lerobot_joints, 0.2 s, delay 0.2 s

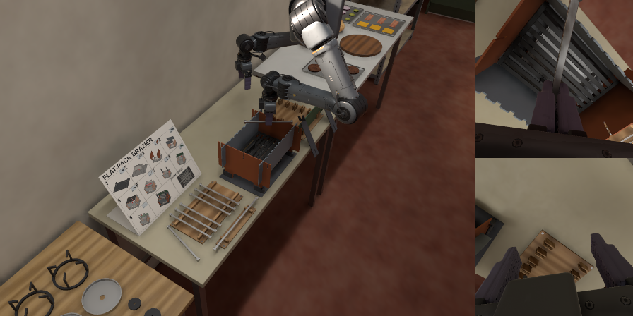R joints -24 7 -16 120 -6 -96 3, 275 -161 233, 0 0 -100, 34 -94 0, 94. L joints -38 26 -29 133 1 -88 40, 152 162 242, 0 1 -100, -6 100 1, 7. Torso joints 772. Base. Camera 195 1592 1389, 5 -72 -69, -100 -6 0
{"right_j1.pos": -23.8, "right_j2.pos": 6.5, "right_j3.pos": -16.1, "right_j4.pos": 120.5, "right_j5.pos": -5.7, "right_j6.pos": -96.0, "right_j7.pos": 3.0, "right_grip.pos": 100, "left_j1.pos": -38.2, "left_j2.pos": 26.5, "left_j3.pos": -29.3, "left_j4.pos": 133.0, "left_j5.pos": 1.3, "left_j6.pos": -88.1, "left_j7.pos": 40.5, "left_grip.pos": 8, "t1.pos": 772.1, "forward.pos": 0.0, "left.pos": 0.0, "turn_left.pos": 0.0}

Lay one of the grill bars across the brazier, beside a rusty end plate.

{"right_j1.pos": -23.8, "right_j2.pos": 6.5, "right_j3.pos": -16.0, "right_j4.pos": 120.5, "right_j5.pos": -5.7, "right_j6.pos": -96.0, "right_j7.pos": 3.0, "right_grip.pos": 100, "left_j1.pos": -28.2, "left_j2.pos": 29.7, "left_j3.pos": -42.6, "left_j4.pos": 128.6, "left_j5.pos": -9.6, "left_j6.pos": -88.6, "left_j7.pos": 35.4, "left_grip.pos": 0, "t1.pos": 772.1, "forward.pos": 0.0, "left.pos": -0.1, "turn_left.pos": 0.0}
